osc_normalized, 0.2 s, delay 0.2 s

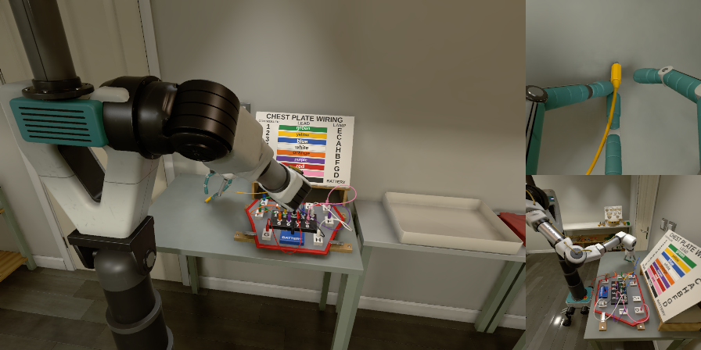R 618 -4 887, 11 48 -87, 94 23 24, 17, tips 0 -7 199, 27 15 202, -6 4 199. Base. Camera -415 -365 1549, 88 12 -46, 14 -99 2

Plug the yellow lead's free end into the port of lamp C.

[0.000, 0.000, 0.000, 0.000, 0.000, 0.000, 0.89, 0.000, 0.000, 0.000, -0.020, -0.008, 0.003, 0.000, 0.000, 0.000, 0.000, 0.000, 0.000]
